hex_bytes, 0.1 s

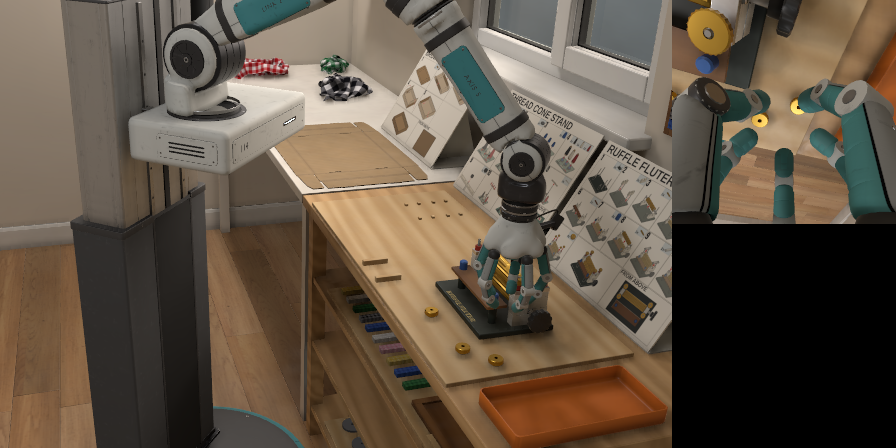R 315 667 1237, 0 100 0, -35 0 -94, 48, tips 0 -32 146, 30 -10 147, 19 26 147, -19 26 147, -30 -10 147. Base. Camera 792, 1 40 92, 100 -3 0

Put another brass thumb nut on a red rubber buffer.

7E48748D4803809658B2C800800800800800800800800800800800800800800800800800800
